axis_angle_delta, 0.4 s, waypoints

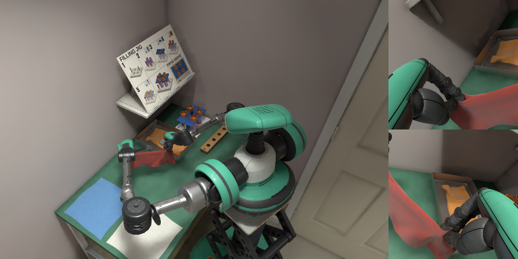R 450 164 180, 13 16 -98, 97 -22 10, 0, tips 13 38 124, 25 47 125, 5 50 126, -10 43 56, -22 42 51. L 535 318 177, 23 -18 -96, -92 28 -27, 0, tips 11 -47 120, 24 -47 125, 5 -60 123, -10 -43 56, -22 -42 51. Base. Camera -395 659 1273, 56 -44 -70, -61 -79 1

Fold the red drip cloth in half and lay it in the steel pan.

right position: -1.0 -0.1 0.2; rotation: 0.03 -0.14 -0.99 10.8; thumb: 0.5 3.0 -1.4; index: -0.6 -1.3 -0.6; middle: -0.1 -1.5 -0.8; ring: 0.0 0.0 0.0; little: 0.0 0.0 0.0
left position: 2.8 -2.7 0.3; rotation: -0.13 -0.47 -0.87 10.3; thumb: 0.6 -1.6 -0.8; index: -0.6 1.4 -0.7; middle: 0.0 0.7 -0.3; ring: 0.0 0.0 0.0; little: 0.1 0.1 0.1
base: 0.0 0.0 0.0
